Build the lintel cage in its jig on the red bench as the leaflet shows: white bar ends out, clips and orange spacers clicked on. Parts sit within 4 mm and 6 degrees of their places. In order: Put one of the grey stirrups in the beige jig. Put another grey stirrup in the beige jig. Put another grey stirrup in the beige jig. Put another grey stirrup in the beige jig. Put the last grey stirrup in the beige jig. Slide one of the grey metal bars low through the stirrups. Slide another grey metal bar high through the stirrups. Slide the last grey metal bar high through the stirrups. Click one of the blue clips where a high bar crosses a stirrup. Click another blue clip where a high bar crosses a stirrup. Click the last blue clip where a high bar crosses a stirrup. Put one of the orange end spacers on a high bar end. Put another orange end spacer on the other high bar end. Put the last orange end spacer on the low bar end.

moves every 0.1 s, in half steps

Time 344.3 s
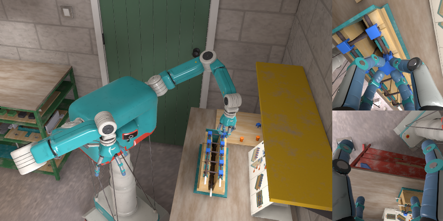C539 R447730450500600501568499573126t500427623i572500623m500572623r428500623e382698427 L579771539496600497599504512017t500514623i515500622m500484623r485500623e560701610

L426474425502528501500
L427486421500526500500
L432500417501524498500
L437512415501522498500
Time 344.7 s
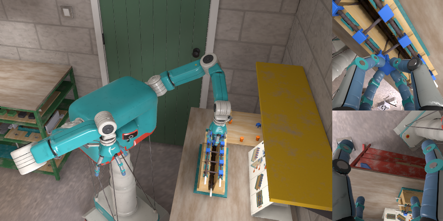C539 R447730450500600501568499573126t500427623i572500623m500572623r428500623e382698427 L563770522497600499600503492017t500514623i515500622m500484623r485500623e560698594

L447520421500518497500
L457526431499514494500e489502423
L471520452499508494500
L484512472500504497500
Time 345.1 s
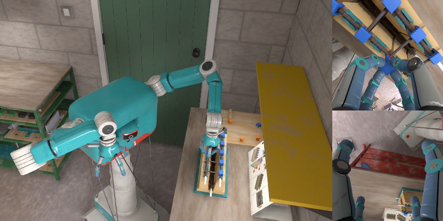C539 R446730450500600501568499573126t500427623i572500623m500572623r428500623e382698427 L555775508500600500599500483017t500514623i515500622m500484623r485500623e558699578

L491506488
hold
hold
L499504502498500499500
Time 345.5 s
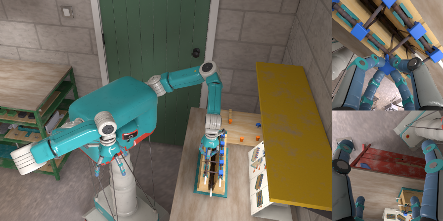C539 R447730450500600501568499573126t500427623i572500623m500572623r428500623e382698427 L554776507500600499598500482017t500514623i515500622m500484623r485500623e557699576

L499516502
L499526502500500497500
L500532500
L500528500
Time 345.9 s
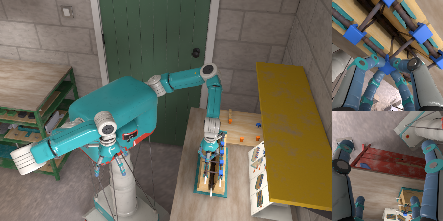C539 R447730450500600501568499573126t500427623i572500623m500572623r428500623e382698427 L555783507501600499598499482017t500514623i515500622m500484623r485500623e558701575

L500518500498500499500
L499508502
Lt500490495i487500494m500515493r514500493
Lt500496498i495500498m500505498r505500498
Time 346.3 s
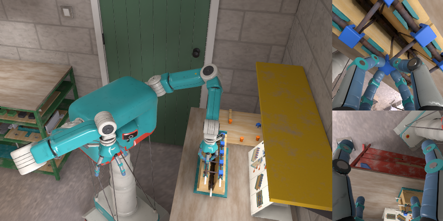C539 R446730450500600501568499573126t500427623i572500623m500572623r428500623e382698427 L555784507502600499598498482017t500514623i515500623m500484623r485500623e558703574

Lt500501500i501500500m500499500r499500500
Lt500502500i502500500m500498500r498500500
Lt500503500i503500500m500497500r497500500
Lt500504500i504500500m500496500r496500500
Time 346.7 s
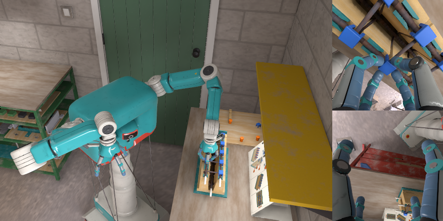C539 R447730450500600501568499573126t500427623i572500623m500572623r428500623e382698427 L555784507502600499598498482023t500517623i518500623m500481623r482500623e558703574

Lt500507500i506500500m500494500r494500500
Li504500500m500497500r496500500
Li503500500
hold
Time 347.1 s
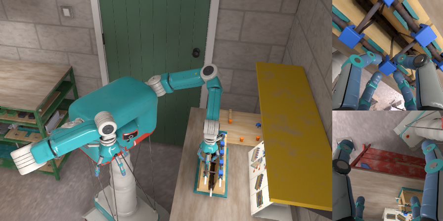C539 R447730450500600501568499573126t500427623i572500623m500572623r428500623e382698427 L555785507502600499598498482033t500523623i522500623m500477623r477500623e559703574

L500496500
L500486500502500501500
L499478502
L499482502
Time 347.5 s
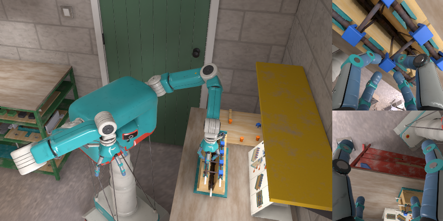C539 R447730450500600501568499573126t500427623i572500623m500572623r428500623e382698427 L555782507501600499598499482033t500523623i523500623m500477623r477500623e558702575

hold
hold
Lt500496500i497500500m500504500r504500500
Lt500489500i490500500m500511500r511500500
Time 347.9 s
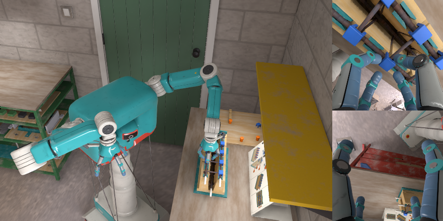C539 R447730450500600501568499573126t500427623i572500623m500572623r428500623e382698427 L555782507501600499598499482029t500521623i521500623m500479623r479500623e558702575

Lt500496498i495500498m500506498r506500498
Lt500498500i498500500m500503500r503500500
Lt500496500i496500500m500504500r504500500
Lt500497501i498500501m500503501r503500501
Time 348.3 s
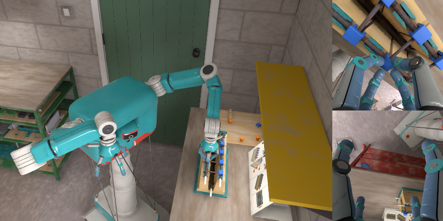C539 R447730450500600501568499573126t500427623i572500623m500572623r428500623e382698427 L555782507501600499598499482016t500515623i516500623m500485623r485500623e558702575

Lt500496500i496500500m500504500
Lt500497498i495500498m500505497r506500497
L499498502t500492496i489500495m500511494r512500494
L499504502t500499500i498500500m500501500r501500500
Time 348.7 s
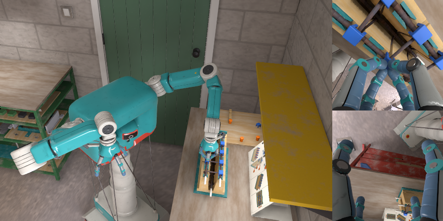C539 R447730450500600501568499573126t500427623i572500623m500572623r428500623e382698427 L555782507501600499598499482003t500509621i509500620m500492620r493500620e558702575

L499512502t500498500i497500499m500503499r503500499
L499518504t500499500m500503499
L499522507t500494496i492500495m500509495r509500495
L499522507t500490494i486500492m500515491r515500491
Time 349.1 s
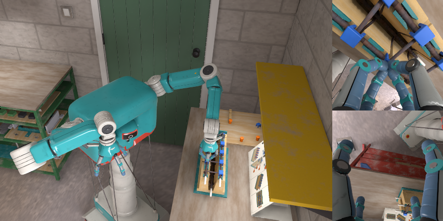C539 R446730450500600501568499573126t500427623i572500623m500572623r428500623e382698427 L555784507502600498598498482002t500509621i507500620m500493620r493500620e559702575

L501520506m500514492
hold
hold
L498502503t500493496i491500494m500511494r510500494
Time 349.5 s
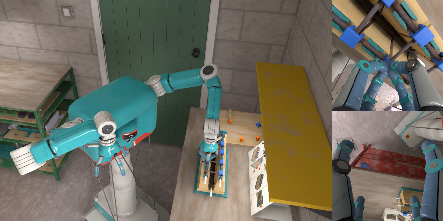C539 R446730450500600501568499573126t500427623i572500623m500572623r428500623e382698427 L555784507502600498598498482001t500508620i506500619m500493619r494500619e559703575

L499490502t500499499i499500499m500503499r502500499
L497488500t500511502i512500503m500488503r487500503
L497490500t500515502i516500503m500484503r483500503
Lt500512502i514500503
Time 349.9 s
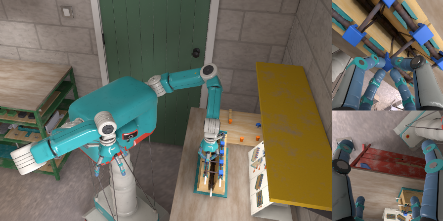C539 R446730450500600501568499573126t500427623i572500623m500572623r428500623e382698427 L555782507501600499598499482023t500519622i517500622m500483622r483500622e558702575

hold
hold
hold
L499504502
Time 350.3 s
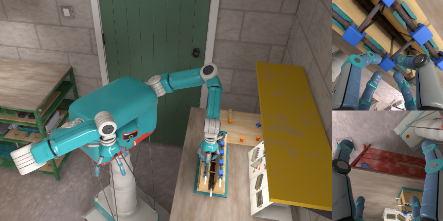C539 R447730450500600501568499573126t500427623i572500623m500572623r428500623e382698427 L555783507501600499598499482032t500522623i522500623m500477623r477500623e558702575

L500512500
hold
L499500502
hold
hold
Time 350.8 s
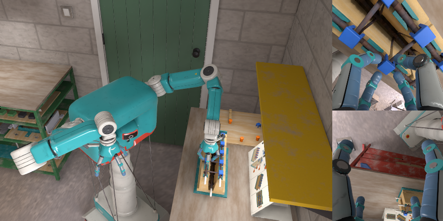C539 R447730450500600501568499573126t500427623i572500623m500572623r428500623e382698427 L555784507501600499598499482032t500522623i522500623m500477623r477500623e559703574

L496500502
L495500504
hold
hold
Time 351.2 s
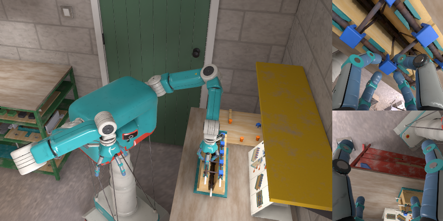C539 R447730450500600501568499573126t500427623i572500623m500572623r428500623e382698427 L554785507501600499598499482032t500522623i522500623m500477623r477500623e559703574

L497498500t500496500i496500500m500504500r504500500
Lm500505500
Lt500496500i495500500r505500500
Lt500496500i495500500m500505500r505500500
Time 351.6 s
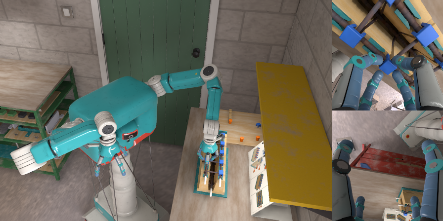C539 R447730450500600501568499573126t500427623i572500623m500572623r428500623e382698427 L554785507501600499598499482024t500518623i519500623m500481623r480500623e559703574

Lt500496500i495500500m500505500r505500500
Lt500496500i495500500m500505500r505500500
Lt500499499i499500499m500501499r501500499
Lt500495497i492500496m500509496r508500496
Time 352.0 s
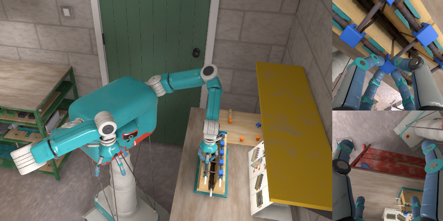C539 R447730450500600501568499573126t500427623i572500623m500572623r428500623e382698427 L554785507501600499598499482020t500516623i516500624m500484624r483500624e559703574

Lt500490494i484500491m500516491r516500491
Lt500487493i480500489m500520489r520500489
Lr519500490
L499494502i482500490m500518490
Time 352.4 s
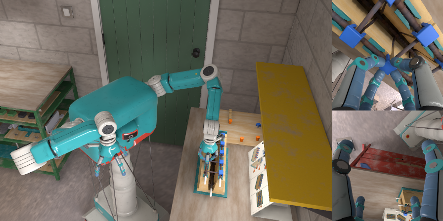C539 R447730450500600501568499573126t500427623i572500623m500572623r428500623e382698427 L554785507501600499598499482017t500515622i515500623m500485623r485500622e559703574

L499492502r518500490
L499488502
L499486502
hold
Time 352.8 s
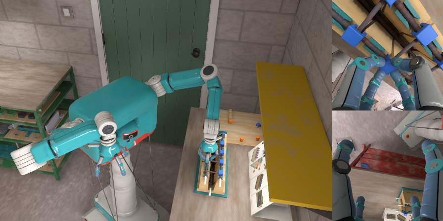C539 R447730450500600501568499573126t500427623i572500623m500572623r428500623e382698427 L554784507501600499598499482017t500515622i515500623m500485623r485500622e559702575

hold
hold
L497502500t500494497i490500495m500509495r510500495
L497508500t500499500i499500500m500501500r501500500
L499506502t500502500i501500500m500499500r499500500
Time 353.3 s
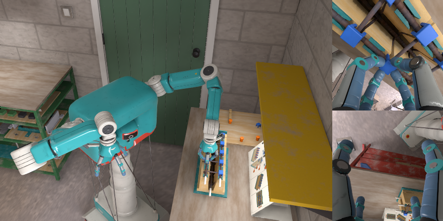C539 R447730450500600501568499573126t500427623i572500623m500572623r428500623e382698427 L554785507501600499598499482018t500516623i515500623m500485623r484500623e559703574

L499498502t500500499
L499480502t500501500i501500500m500499500r499500500
L499462502t500502500i502500500m500498500r498500500
L499458502t500505500i506500500m500494500r495500500
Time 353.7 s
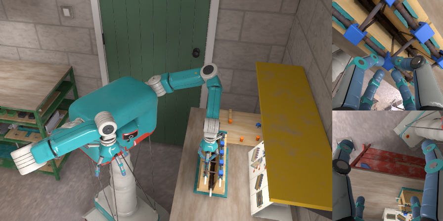C539 R447730450500600501568499573126t500427623i572500623m500572623r428500623e382698427 L554781507501600499598499482021t500518623i517500623m500483623r482500623e558701575

L499466502i506500500m500494500r495500500
L500480500t500504500
hold
Lt500501501
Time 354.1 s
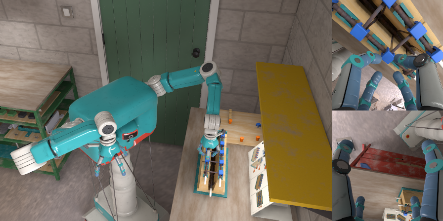C539 R447730450500600501568499573126t500427623i572500623m500572623r428500623e382698427 L554777507501600499598499482033t500523623i523500623m500477623r477500623e558700576

Lr499500500
hold
B501500494
B502500485
B503500472
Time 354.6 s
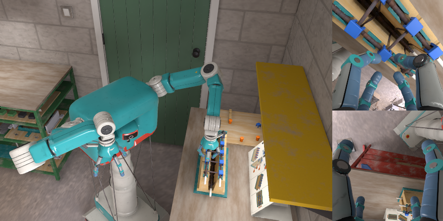C539 R445730449500600501570499571126t500427623i572500623m500572623r428500623e380698428 L554777504501600499598499480033t500523623i523500623m500477623r477500623e559700574

B504499461
L497496500 B505497452
R498498499 L500498497 B506496445
B507494440
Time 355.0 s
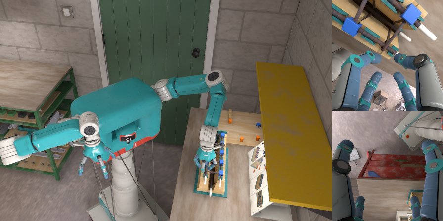C539 R430730449500600501581499559126t500427623i572500623m500572623r428500623e365698437 L547777484501600499593499464033t500523623i523500623m500477623r477500623e563700555

R497498500 L497498500500502500500 B508492437
B508489436
L498498499 B509487437
B509484437
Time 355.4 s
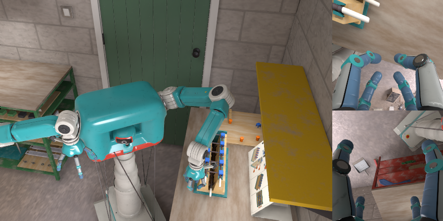C539 R410730451500600501593499537126t500427623i572500623m500572623r428500623e344698455 L531776457501600499581499442033t500523623i523500623m500477623r477500623e564700523

B509482441
B508479447
B508477452
B507474458
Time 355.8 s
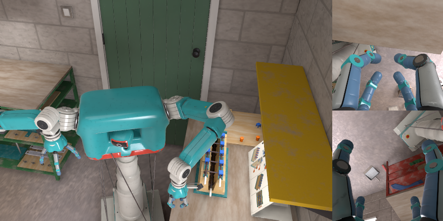C539 R392730456501600501599499516126t500427623i572500623m500572623r428500623e328698475 L512776436500600499567499425033t500523623i523500623m500477623r477500623e558700491

B505472465
B504470473
B503468483
L502498501 B501466492
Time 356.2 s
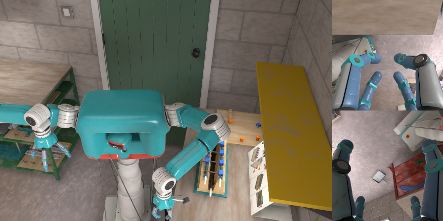C539 R383730460501600501600499503126t500427623i572500623m500572623r428500623e321698490 L499777424500600499556499417033t500523623i523500623m500477623r477500623e551700471

B499465501
R502496504
hold
L500498503500498500500
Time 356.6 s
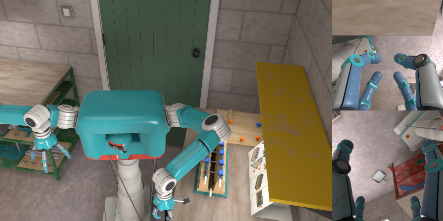C539 R384730459501600501600499504126t500427623i572500623m500572623r428500623e322698488 L501777424500600499557499418033t500523623i523500623m500477623r477500623e552700471

hold
L500496503
hold
hold
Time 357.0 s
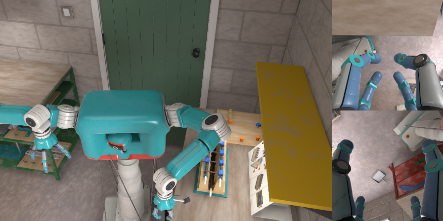C539 R384730459501600501600499504126t500427623i572500623m500572623r428500623e322698488 L501777424500600499558499418033t500523623i523500623m500477623r477500623e552700471

hold
hold
B499500500
B492500500
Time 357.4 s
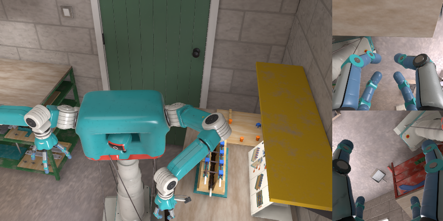C539 R385730457501600501600499505126t500427623i572500623m500572623r428500623e322698486 L502776424500600499559499419033t500523623i523500623m500477623r477500623e552700471

B476500493
B461501491
B451503483
B445502489
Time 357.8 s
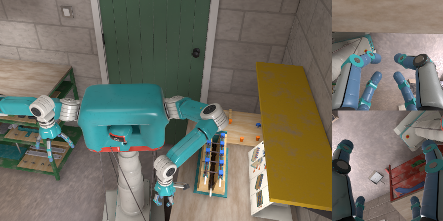C539 R383730477501600500600499505126t500427623i572500623m500572623r428500623e321698501 L501776443500600498559499419033t500523623i523500623m500477623r477500623e552699487

B443502490
B445503490
B450503491
B460502495
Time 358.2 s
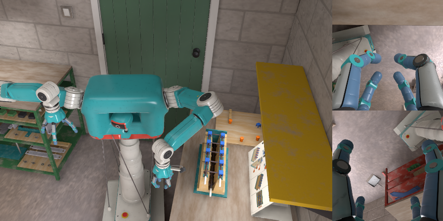C539 R381730500501600500600499504126t500427623i572500623m500572623r428500623e320698526 L498776465500600499557499418033t500523623i523500623m500477623r477500623e550700508

B473502496
B487502496
hold
hold
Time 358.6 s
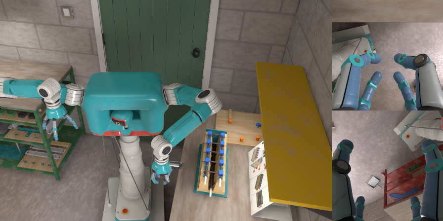C539 R380730504501600501600499503126t500427623i572500623m500572623r428500623e319698535 L497777468500600499557499418033t500523623i523500623m500477623r477500623e549700515

hold
hold
hold
hold
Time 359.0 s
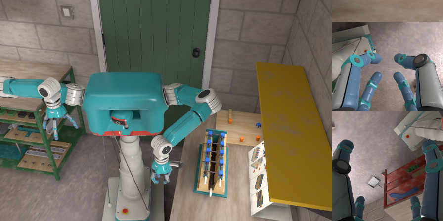C539 R380730505501600501600499503126t500427623i572500623m500572623r428500623e319698535 L497777469500600499557499418033t500523623i523500623m500477623r477500623e549700515

B500500503
B498500512
B497500527
L502496504 B495500542
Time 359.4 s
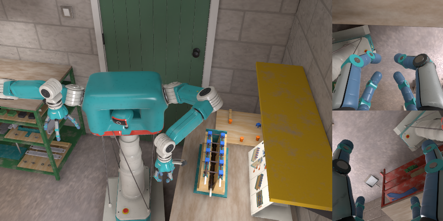C539 R384730503501600501600499508126t500427623i572500623m500572623r428500623e320698531 L502776472500600499561499420033t500523623i523500623m500477623r477500623e550700519

R503498500 B493501553
L502498501 B492503563
L502498501 B492505571
R502498501 B492506577
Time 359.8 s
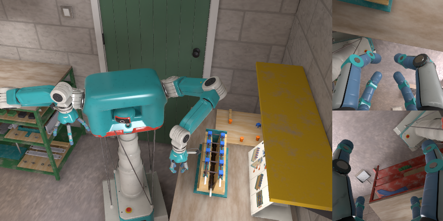C539 R397730496501600501597499525126t500427623i572500623m500572623r428500623e329698514 L519777487501600499574499432033t500523623i523500623m500477623r477500623e558700540

B491508579
B491511579
R499496502 B493513578
B495515572
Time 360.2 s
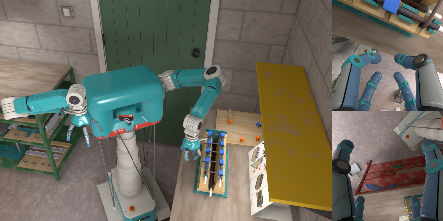C539 R413730492500600501590499543126t500427623i572500623m500572623r428500623e343698497 L534776506501600499585499447033t500523623i523500623m500477623r477500623e563700566

B497516560
B499518544
R497498500 B500520523
L498498499
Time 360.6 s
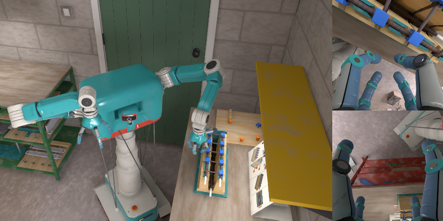C539 R423730489500600501586499552126t500427623i572500623m500572623r428500623e354698485 L541777516501600499590499456033t500523623i523500623m500477623r477500623e564700581

R496498502
hold
L499496502
hold
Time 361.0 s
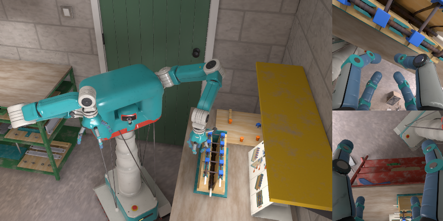C539 R422730489500600501585499552126t500427623i572500623m500572623r428500623e354698485 L541776516501600499590499457033t500523623i523500623m500477623r477500623e563700582

hold
L499498502
hold
hold
